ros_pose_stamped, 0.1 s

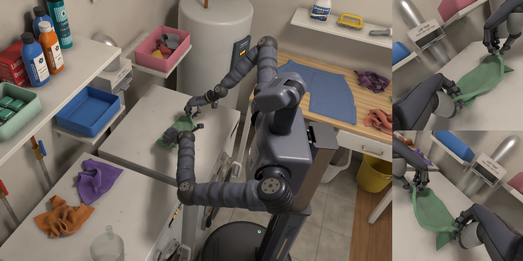R 386 -459 926, 18 6 -98, 98 -6 17, 4, tips 14 39 122, 21 57 124, 4 59 125, -13 55 121, -28 57 109. L 458 -290 902, 2 -25 -97, -72 67 -19, 3, tips 16 -40 122, 21 -57 124, 4 -60 124, -13 -55 122, -28 -57 109. Base. Camera 344 933 2224, 1 -70 -71, -100 -7 6
right_pose: {position: {x: 0.3858, y: -0.4590, z: 0.9264}, orientation: {x: 0.725, y: 0.683, z: 0.086, w: 0.039}}
right_gripper: {position: 0.0038}
right_thumb: {thumb_x: 0.0142, thumb_y: 0.0392, thumb_z: 0.1225}
right_index: {index_x: 0.0208, index_y: 0.0573, index_z: 0.1244}
right_middle: {middle_x: 0.0040, middle_y: 0.0587, middle_z: 0.1246}
right_ring: {ring_x: -0.0127, ring_y: 0.0549, ring_z: 0.1215}
right_little: {little_x: -0.0279, little_y: 0.0570, little_z: 0.1094}
left_pose: {position: {x: 0.4584, y: -0.2897, z: 0.9019}, orientation: {x: 0.390, y: -0.912, z: 0.120, w: 0.042}}
left_gripper: {position: 0.0031}
left_thumb: {thumb_x: 0.0160, thumb_y: -0.0401, thumb_z: 0.1223}
left_index: {index_x: 0.0213, index_y: -0.0568, index_z: 0.1245}
left_middle: {middle_x: 0.0043, middle_y: -0.0595, middle_z: 0.1245}
left_ring: {ring_x: -0.0128, ring_y: -0.0550, ring_z: 0.1218}
left_little: {little_x: -0.0276, little_y: -0.0573, little_z: 0.1090}
base: {forward: 0.0000, left: 0.0000, turn_left: 0.000}

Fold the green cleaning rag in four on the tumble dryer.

right_pose: {position: {x: 0.3857, y: -0.4593, z: 0.9263}, orientation: {x: 0.725, y: 0.683, z: 0.086, w: 0.039}}
right_gripper: {position: 0.0000}
right_thumb: {thumb_x: 0.0160, thumb_y: 0.0415, thumb_z: 0.1218}
right_index: {index_x: 0.0207, index_y: 0.0551, index_z: 0.1237}
right_middle: {middle_x: 0.0040, middle_y: 0.0580, middle_z: 0.1243}
right_ring: {ring_x: -0.0127, ring_y: 0.0548, ring_z: 0.1215}
left_pose: {position: {x: 0.4574, y: -0.2848, z: 0.9186}, orientation: {x: 0.390, y: -0.912, z: 0.114, w: 0.044}}
left_gripper: {position: 0.0003}
left_thumb: {thumb_x: 0.0160, thumb_y: -0.0419, thumb_z: 0.1217}
left_index: {index_x: 0.0211, index_y: -0.0547, index_z: 0.1239}
left_ring: {ring_x: -0.0128, ring_y: -0.0549, ring_z: 0.1218}
left_little: {little_x: -0.0276, little_y: -0.0563, little_z: 0.1090}
